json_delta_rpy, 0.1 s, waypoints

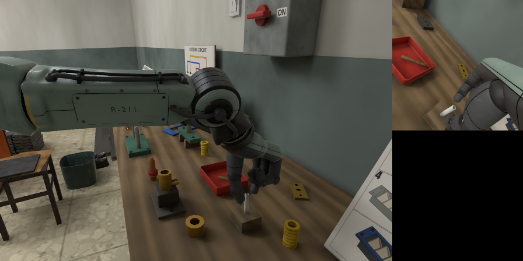R 688 174 89, 0 0 -100, 81 59 0, 14, tips 19 32 148, 20 79 150, 8 52 90, -13 48 80. Camera 562 -252 396, 4 93 -35, 100 -5 -3

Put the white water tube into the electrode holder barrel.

{"arm": {"position": {"x": -0.3, "y": -0.1, "z": -12.3}, "rotation": {"roll": -0.1, "pitch": -0.2, "yaw": -0.3}, "grip": 0.06, "thumb": {"thumb_x": 0.0, "thumb_y": 3.5, "thumb_z": 0.0}, "index": {"index_x": 1.2, "index_y": -7.6, "index_z": 0.1}, "middle": {"middle_x": 0.4, "middle_y": 0.1, "middle_z": -0.4}, "ring": {"ring_x": 0.0, "ring_y": -0.1, "ring_z": -0.5}}}
